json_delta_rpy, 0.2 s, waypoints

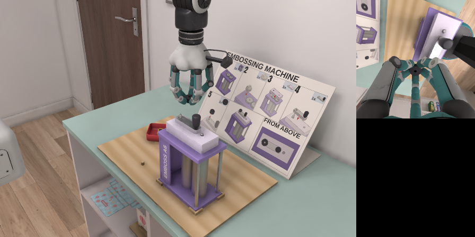R 617 4 269, 0 0 -100, -76 65 0, 22, tips 0 -19 146, 18 -6 146, 11 16 146, -12 15 146, -19 -6 147. Base. Camera 74 -512 653, 60 61 -52, 72 -69 1

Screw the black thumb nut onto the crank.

{"arm": {"position": {"x": -33.9, "y": -9.0, "z": 3.3}, "rotation": {"roll": 0.0, "pitch": 0.5, "yaw": 0.0}, "grip": 0.05, "thumb": {"thumb_x": 0.0, "thumb_y": 10.9, "thumb_z": -5.8}, "index": {"index_x": -14.7, "index_y": 4.7, "index_z": -7.9}, "middle": {"middle_x": -9.6, "middle_y": -12.3, "middle_z": -8.0}, "ring": {"ring_x": 9.7, "ring_y": -11.9, "ring_z": -8.1}, "little": {"little_x": 15.9, "little_y": 3.5, "little_z": -8.1}}}
